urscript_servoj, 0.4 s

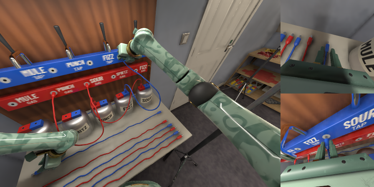R joints 80 0 -51 69 67 -74 -122, 658 95 392, 62 55 -56, 44 -83 -34, 15. L joints 71 63 -120 114 102 -130 51, 226 469 52, -36 71 -61, 89 46 1, 21. Torso joints 373. Base. Camera 136 -1 614, 72 -1 -69, -2 -100 0
servoj([1.3922, 0.0078, -0.8922, 1.2077, 1.1627, -1.2951, -2.1345]) # right
rq_move(221) # right
servoj([1.2453, 1.1066, -2.0875, 1.9868, 1.7884, -2.2697, 0.8904]) # left
rq_move(206) # left
set_torso([0.373])
set_base([0.000, 0.000, 0.0000])

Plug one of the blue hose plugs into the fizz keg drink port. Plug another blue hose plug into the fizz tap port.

servoj([1.4021, -0.0099, -0.8910, 1.1620, 1.1578, -1.2706, -2.1615]) # right
rq_move(255) # right
servoj([1.2445, 1.1059, -2.0861, 1.9836, 1.7875, -2.2678, 0.8862]) # left
